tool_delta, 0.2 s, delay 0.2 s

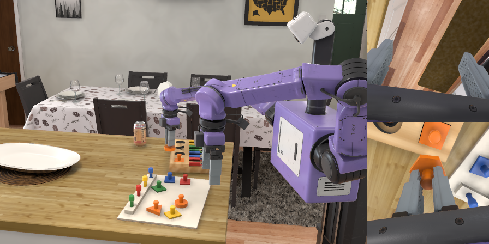R -49 624 1739, 0 100 0, 48 0 -88, 18. L 82 453 1030, 0 100 0, 13 0 -99, 94. Base. Camera 757, 1 29 96, 100 -2 0

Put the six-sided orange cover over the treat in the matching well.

R582401501500501513482 L500500500500500500500 B500500500
